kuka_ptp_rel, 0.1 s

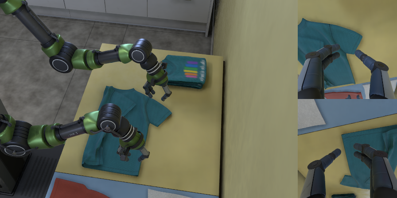R joints -12 17 98 -12 -74 -163, 619 -130 860, 2 0 -100, -100 10 -2, 31, tips 0 -25 146, 12 23 146, -12 23 146. L joints -3 23 91 12 -74 163, 662 170 876, 3 0 -100, 94 -35 3, 36, tips 0 27 145, 12 -26 146, -12 -26 147. Torso joints 584. Base. Camera 779 -758 1994, -10 63 -77, 99 17 0

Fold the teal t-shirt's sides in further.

R: PTP_REL {A1 0.07, A2 -0.14, A3 -1.40, A4 -0.06, A5 1.53, A6 0.26}
R: GRIP(30.8)
L: PTP_REL {A1 -0.26, A2 0.94, A3 -3.36, A4 -0.20, A5 1.85, A6 0.10}
L: GRIP(36.8)
